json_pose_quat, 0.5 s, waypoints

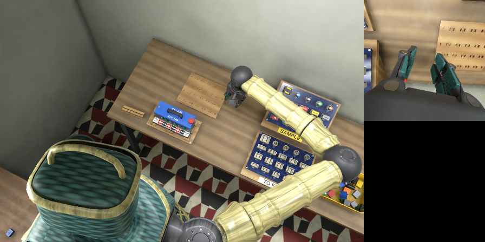R 728 -197 914, 5 -2 -100, 35 94 0, 46. Base. Camera 64 -168 2269, 33 11 -94, 34 -94 1
{"arm": {"position": [0.728, -0.197, 0.914], "rotation": [0.025, 0.176, 0.984, -0.005], "gripper": 0.046}, "base": [0.000, 0.000, 0.000]}

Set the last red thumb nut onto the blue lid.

{"arm": {"position": [0.859, -0.310, 0.853], "rotation": [0.050, 0.053, 0.997, -0.006]}}
